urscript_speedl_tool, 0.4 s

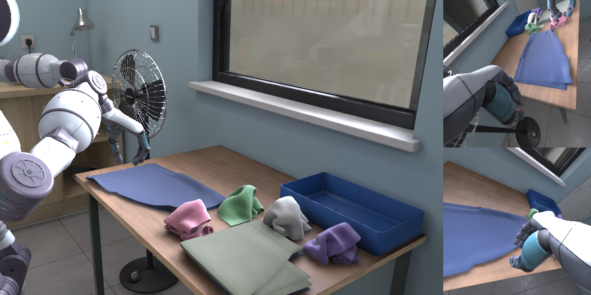R -288 459 1271, -6 100 -1, 99 6 15, 31, tips 21 32 153, 30 84 154, 6 84 154. L -479 469 1644, -5 100 0, -98 -5 17, 32, tips 21 -32 153, 30 -84 155, 6 -84 154. Base. Camera 619, 1 31 95, 100 -2 0

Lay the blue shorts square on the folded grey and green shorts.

speedl(in_tool([0.020, -0.009, 0.020, -0.02, 0.01, 0.28]), a=5) # right
rq_move(141) # right
set_thumb([0.003, -0.030, 0.000]) # right
set_index([0.000, 0.031, -0.001]) # right
set_middle([0.000, 0.031, 0.000]) # right
speedl(in_tool([0.057, -0.101, -0.002, 0.02, -0.01, 0.24]), a=5) # left
rq_move(142) # left
set_thumb([0.000, 0.028, -0.001]) # left
set_index([0.000, -0.029, 0.000]) # left
set_middle([0.001, -0.030, -0.001]) # left
set_base([0.000, 0.000, 0.000])
